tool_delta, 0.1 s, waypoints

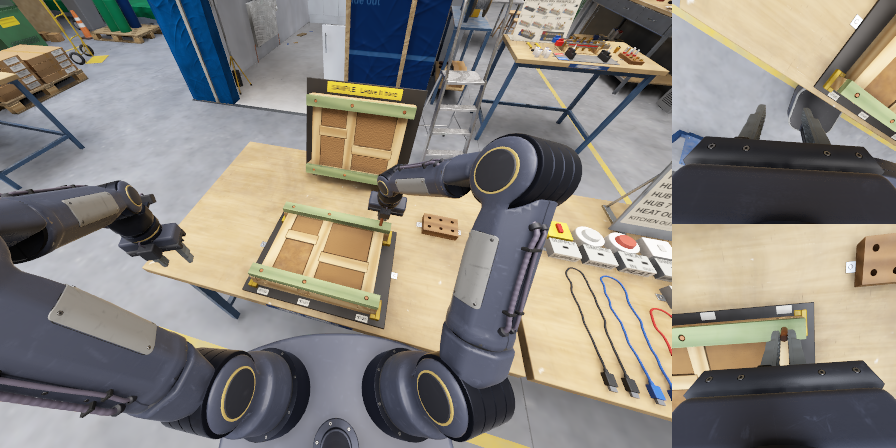R 164 625 508, 5 97 25, 97 1 -26, 11. L -421 542 294, 0 100 0, 98 0 20, 51. Base. Head 0 53. Camera 774, 0 80 61, 100 0 0

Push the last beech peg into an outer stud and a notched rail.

R491500535500500500495 L500500500500500501500 B500499500 E501500
